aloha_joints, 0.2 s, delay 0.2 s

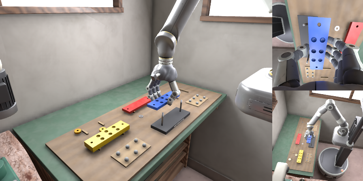R joints 0 32 11 124 -20 30 8, 491 73 124, 0 0 -100, 100 10 0, 49, tips 0 -37 175, 30 36 178, 0 36 178, -30 36 178. Torso joints 824. Base. Camera -1 708 516, 67 -62 -40, -68 -73 0
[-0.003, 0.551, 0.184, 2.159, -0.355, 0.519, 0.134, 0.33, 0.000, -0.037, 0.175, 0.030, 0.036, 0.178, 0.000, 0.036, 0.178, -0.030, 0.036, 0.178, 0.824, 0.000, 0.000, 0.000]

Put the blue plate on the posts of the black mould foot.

[-0.003, 0.520, 0.181, 2.220, -0.347, 0.483, 0.147, 0.23, 0.000, -0.005, 0.164, 0.030, 0.017, 0.174, 0.000, 0.017, 0.174, -0.030, 0.017, 0.173, 0.824, 0.000, 0.000, 0.000]
